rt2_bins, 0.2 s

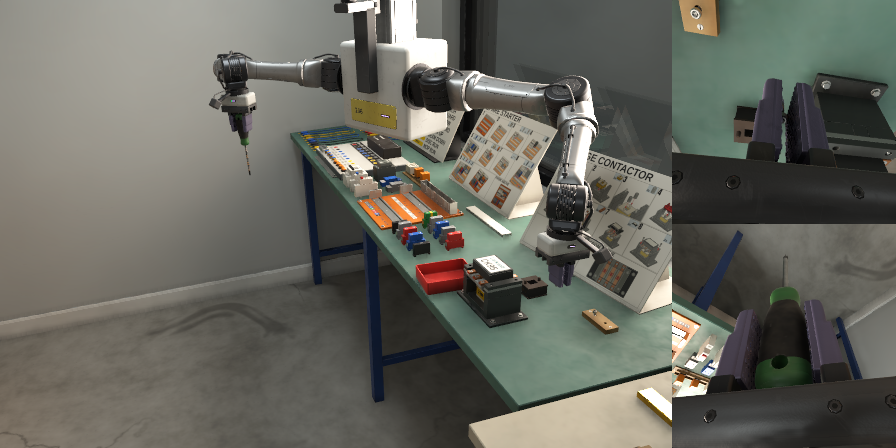R 418 -241 315, 0 0 -100, 48 -87 0, 31. L 260 773 113, 1 0 -100, 92 -39 0, 8. Base. Camera 1296 1376 763, -55 -73 -40, -78 62 -7

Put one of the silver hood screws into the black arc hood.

0 128 128 128 128 128 128 255 143 100 138 128 128 128 254 128 128 128
